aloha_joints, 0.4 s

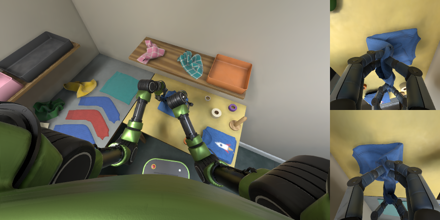R joints -32 5 104 -37 -76 -126, 531 -31 129, 17 1 -99, -91 38 -15, 0, tips 0 -8 141, 12 9 144, -12 9 144. L joints -8 7 101 24 -65 155, 577 87 130, 9 -15 -98, 83 -54 16, 0, tips 0 7 141, 12 -9 145, -12 -10 145. Torso joints 670. Base. Camera 96 9 876, 45 6 -89, 13 -99 0
[-0.147, 0.127, 1.771, 0.421, -1.141, 2.707, 0.00, 0.000, 0.007, 0.141, 0.012, -0.009, 0.145, -0.012, -0.010, 0.145, -0.556, 0.094, 1.810, -0.643, -1.327, -2.200, 0.00, 0.000, -0.008, 0.141, 0.012, 0.009, 0.144, -0.012, 0.009, 0.144, 0.670, 0.000, 0.000, 0.000]

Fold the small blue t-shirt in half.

[-0.162, 0.179, 1.571, 0.482, -0.917, 2.638, 0.00, 0.000, -0.006, 0.135, 0.012, 0.004, 0.139, -0.012, 0.004, 0.139, -0.502, 0.122, 1.645, -0.717, -1.141, -2.131, 0.00, 0.000, 0.006, 0.134, 0.012, -0.003, 0.139, -0.012, -0.003, 0.139, 0.670, 0.000, 0.000, 0.000]
